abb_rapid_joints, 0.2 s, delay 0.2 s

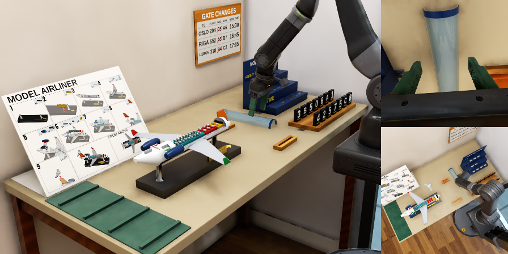R joints -13 36 105 -5 27 14, 512 28 53, 20 1 -98, -4 100 0, 72. Torso joints 422. Base. Camera -342 1382 596, 62 -70 -36, -76 -65 -4
MoveAbsJ [-12.9,35.7,105.3,-4.8,27.5,14.4], vmax, fine, tool0;
g_MoveTo 72.2;
Set_torso [421.7];
Set_base [0.0,0.0,0.0];

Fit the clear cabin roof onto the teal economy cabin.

MoveAbsJ [-12.1,41.7,99.0,-4.5,27.7,13.3], vmax, fine, tool0;
Set_base [0.0,0.1,0.0];
